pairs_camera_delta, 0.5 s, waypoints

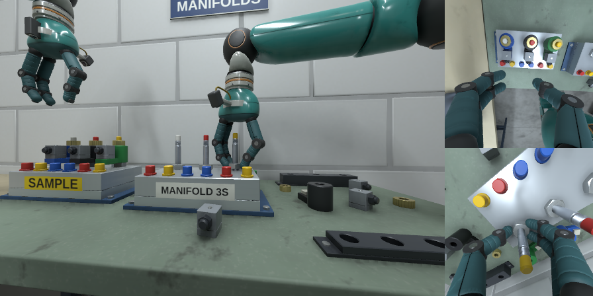R 30 30 316, -3 100 4, -80 -4 60, 20, tips 0 -18 145, 12 19 146, -12 20 147. L -357 -112 318, 1 100 1, 99 -1 -10, 44, tips 0 32 146, 12 -30 147, -12 -30 147. Base. Head 6 0. Camera 106, 0 -100 0

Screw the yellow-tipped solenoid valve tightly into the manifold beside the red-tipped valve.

R: position x=-4 y=+2 z=+0 rotation rx=-0.7 ry=+65.7 rz=-0.1 grip=-14 thumb thumb_x=+0 thumb_y=+12 thumb_z=-4 index index_x=+0 index_y=-9 index_z=-3 middle middle_x=+0 middle_y=-11 middle_z=-3 | L: position x=-1 y=-1 z=+0 rotation rx=-0.2 ry=+0.0 rz=+0.3 grip=+1 thumb thumb_x=+0 thumb_y=+0 thumb_z=+0 index index_x=+0 index_y=-1 index_z=+0 middle middle_x=+0 middle_y=-1 middle_z=+0 | base forward=+0 left=+0 turn_left=+0.0 | head pan=+0.0 tilt=-0.1
